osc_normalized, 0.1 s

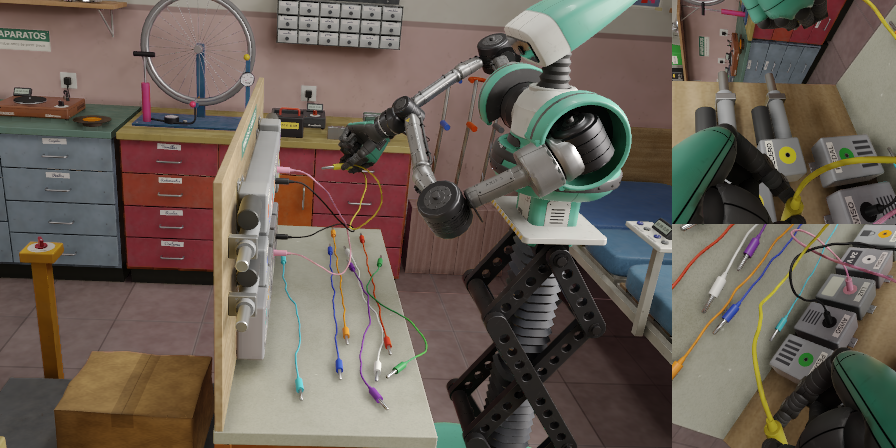R 406 -395 1050, 59 -48 -65, 31 88 -37, 3, tips 16 34 124, 16 59 126, 7 45 63, -10 43 57, -21 42 52. L 452 -166 1125, 63 21 -74, -32 95 0, 3, tips 16 -34 124, 17 -58 126, 7 -45 63, -10 -43 56, -22 -42 51. Base. Camera 561 1454 1590, -6 -93 -36, -100 4 6

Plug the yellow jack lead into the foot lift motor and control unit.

[0.103, 0.048, 0.001, -0.030, 0.018, 0.075, 1.00, -0.003, 0.006, -0.003, 0.004, -0.014, -0.003, 0.000, 0.000, 0.000, 0.000, 0.000, 0.000, 0.000, 0.000, 0.000, 0.085, -0.042, 0.003, 0.007, 0.001, -0.074, 1.00, 0.000, 0.000, 0.000, 0.000, 0.000, 0.000, 0.000, 0.000, 0.000, 0.000, 0.000, 0.000, 0.000, 0.000, 0.000, 0.000, 0.000, 0.000]
